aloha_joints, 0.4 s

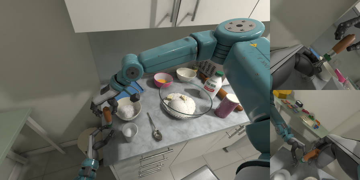R joints 112 34 -112 112 101 -35 -2, 409 -24 198, 0 2 -100, 25 97 2, 36, tips 15 21 124, 21 72 125, 4 73 125. L joints -9 7 -30 102 2 5 88, 409 -16 73, 39 -92 3, -92 -39 -2, 17, tips 16 -29 124, 21 -59 125, 5 -63 125. Torso joints 401. Base. Head -22 41. Camera 117 -31 556, 70 -28 -66, -37 -93 0
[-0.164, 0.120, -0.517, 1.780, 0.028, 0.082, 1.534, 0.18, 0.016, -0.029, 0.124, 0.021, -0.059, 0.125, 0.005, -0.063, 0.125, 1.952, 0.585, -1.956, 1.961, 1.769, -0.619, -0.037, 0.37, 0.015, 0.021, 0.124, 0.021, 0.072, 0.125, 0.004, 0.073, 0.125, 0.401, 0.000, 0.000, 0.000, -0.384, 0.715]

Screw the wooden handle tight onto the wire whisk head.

[-0.162, 0.120, -0.517, 1.770, 0.029, 0.088, 1.535, 0.02, 0.016, -0.054, 0.115, 0.020, -0.044, 0.119, 0.005, -0.053, 0.121, 1.625, 0.483, -1.566, 1.613, 2.101, -1.170, -1.010, 0.38, 0.015, 0.021, 0.124, 0.021, 0.072, 0.125, 0.004, 0.073, 0.125, 0.403, 0.000, 0.000, 0.000, -0.382, 0.715]
